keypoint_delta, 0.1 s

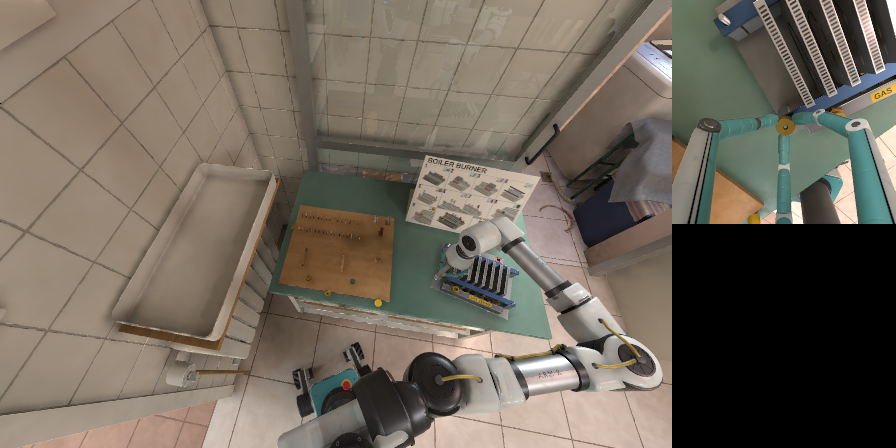R 397 925 322, 0 100 0, 11 0 -99, 19, tips 0 -14 199, 15 9 199, -14 8 199. Base. Camera 992, 0 86 50, 100 1 0

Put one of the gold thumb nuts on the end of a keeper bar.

R500502500508501485491501515t500514495i481488492m522488491 B500500500
